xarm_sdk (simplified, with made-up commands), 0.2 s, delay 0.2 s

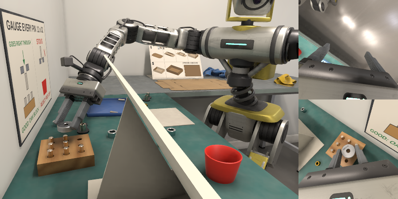R 665 -178 882, 66 26 -71, 37 -93 0, 42. L 303 463 960, 0 0 -100, 0 100 0, 110. Base. Camera 882 324 1096, -69 -67 -28, -70 71 3
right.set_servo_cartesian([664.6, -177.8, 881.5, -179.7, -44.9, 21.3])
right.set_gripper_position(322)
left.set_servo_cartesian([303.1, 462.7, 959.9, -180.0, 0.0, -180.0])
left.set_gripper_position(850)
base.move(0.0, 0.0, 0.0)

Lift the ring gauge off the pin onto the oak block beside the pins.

right.set_servo_cartesian([650.6, -141.5, 871.6, -179.7, -44.9, 21.4])
right.set_gripper_position(244)
left.set_servo_cartesian([303.0, 462.8, 959.9, -180.0, 0.0, -180.0])
base.move(0.1, 0.0, 0.0)
